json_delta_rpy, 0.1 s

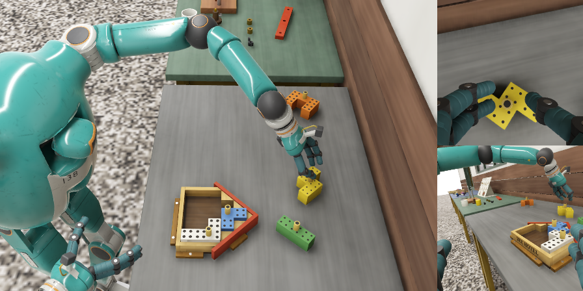R 360 -182 162, 13 99 -7, 99 -13 -6, 126, tips 0 -75 146, 12 74 147, -12 74 147. L 714 259 98, 54 10 -83, 11 -99 -4, 32, tips 0 25 145, 12 -24 147, -12 -24 147. Base. Camera 810 -618 1033, -28 65 -71, 92 39 0

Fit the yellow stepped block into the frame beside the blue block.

{"left": {"position": {"x": -0.3, "y": -0.1, "z": 0.4}, "grip": 0.26}}
